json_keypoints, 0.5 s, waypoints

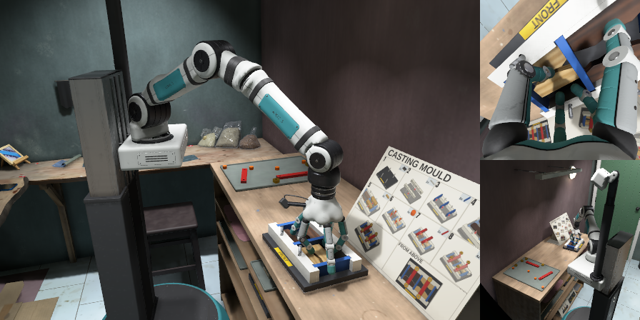R 546 -444 56, 1 0 -100, 96 27 1, 40, tips 0 -28 145, 95 -31 142, 16 23 146, -16 23 146, -95 -31 142. Base. Camera 295 -1234 584, 6 94 -33, 100 -7 -3
{"arm": {"points": [545.5, -443.9, 175.8, 517.4, -452.1, 55.6, 575.5, -436.0, 56.1], "thumb": [0.0, -27.6, 145.5], "index": [95.0, -31.3, 142.1], "middle": [16.3, 23.4, 145.8], "ring": [-16.5, 22.9, 146.5], "little": [-95.3, -30.9, 142.2]}, "base": [0.0, 0.0, 0.000]}

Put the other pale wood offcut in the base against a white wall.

{"arm": {"points": [545.7, -444.2, 179.7, 516.9, -452.5, 59.5, 576.4, -436.0, 59.9], "thumb": [0.0, -30.5, 146.3], "index": [113.0, -36.3, 129.1], "middle": [16.5, 22.4, 146.6], "ring": [-15.8, 22.0, 146.6], "little": [-113.3, -36.9, 129.2]}, "base": [0.1, 0.1, 0.000]}
